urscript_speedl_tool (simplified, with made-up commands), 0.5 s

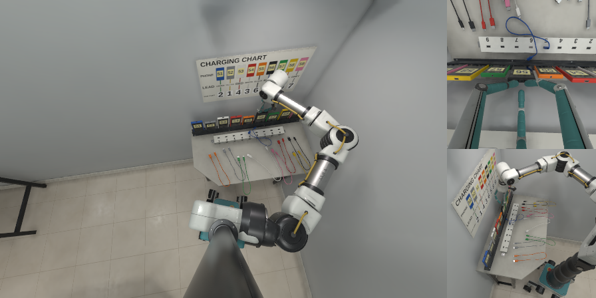R 247 896 613, 0 99 14, -94 -5 34, 16, tips 0 -14 200, 13 7 199, -13 7 199. Base. Camera 1086, 0 93 36, 100 0 0

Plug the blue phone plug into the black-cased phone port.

speedl(in_tool([0.083, -0.038, -0.001, 0.00, 0.00, 0.00]), a=5)
rq_move(232)
set_thumb([0.000, 0.000, 0.000])
set_index([0.000, 0.000, 0.000])
set_middle([0.000, 0.000, 0.000])
set_base([0.000, 0.000, 0.000])
